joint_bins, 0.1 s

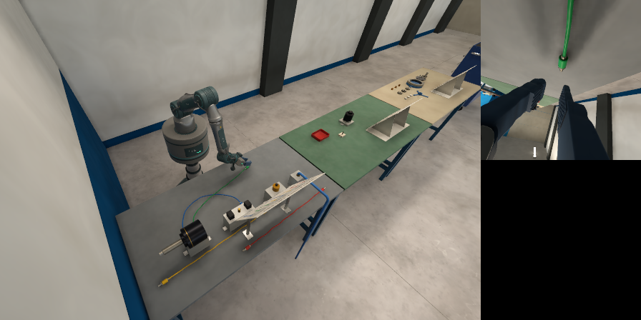R joints -11 50 113 -102 -52 20, 469 282 76, -14 76 -64, -98 -19 -1, 28. Torso joints 281. Base. Camera 1373 -310 1196, -60 36 -72, 50 87 2

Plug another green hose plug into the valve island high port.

128 130 127 129 128 126 78 128 128 128 128
